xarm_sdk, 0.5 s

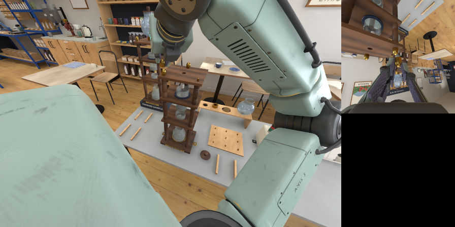R 456 368 505, 38 71 -60, -87 49 3, 17. Base. Head 48 42. Camera 212 62 616, 50 55 -67, 74 -67 0
arm.set_servo_cartesian([456.1, 367.9, 505.1, 177.4, 53.2, -121.2])
arm.set_gripper_position(118)
base.move(0.0, 0.0, 0.0)
head.move(47.7, 41.8)

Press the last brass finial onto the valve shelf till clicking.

arm.set_servo_cartesian([500.1, 335.7, 490.4, 178.8, 52.3, -125.0])
arm.set_gripper_position(0)
base.move(0.2, 0.1, 0.0)
head.move(47.6, 41.8)
